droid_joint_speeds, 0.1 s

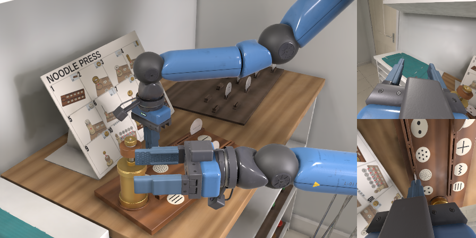R joints -23 38 52 -3 -91 143, 604 -8 83, 0 -6 -100, -86 50 -3, 1. L joints 15 -18 117 4 -10 -5, 533 336 268, 97 25 0, 25 -97 0, 64. Torso joints 805. Base. Camera 384 842 670, 15 -85 -50, -98 -18 1

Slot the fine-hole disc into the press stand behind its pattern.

[0.05, 0.09, -0.22, 0.08, 0.08, -0.05, 1.00, 0.00, 0.00, 0.00, -0.01, 0.00, 0.01, 0.32, 0.000, 0.000, 0.000, 0.00]
